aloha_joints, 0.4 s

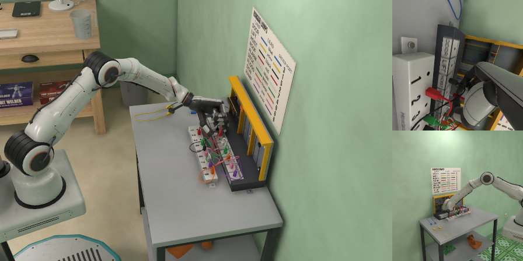R joints -22 55 77 113 -66 -111, 807 39 873, 6 -87 -48, 99 10 -5, 0, tips 27 51 154, 26 79 156, 10 64 89, -15 61 79, -32 60 72. Torso joints 510. Base. Camera 66 -1074 2033, 37 66 -65, 89 -45 4
[-0.379, 0.959, 1.340, 1.964, -1.158, -1.930, 0.00, 0.027, 0.051, 0.154, 0.026, 0.079, 0.156, 0.010, 0.064, 0.089, -0.015, 0.061, 0.079, -0.032, 0.060, 0.072, 0.510, 0.000, 0.000, 0.000]

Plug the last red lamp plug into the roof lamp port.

[-0.381, 0.982, 1.341, 1.934, -1.160, -1.882, 0.00, 0.026, 0.060, 0.150, 0.027, 0.069, 0.152, 0.010, 0.064, 0.089, -0.014, 0.061, 0.079, -0.031, 0.060, 0.072, 0.510, 0.000, 0.000, 0.000]
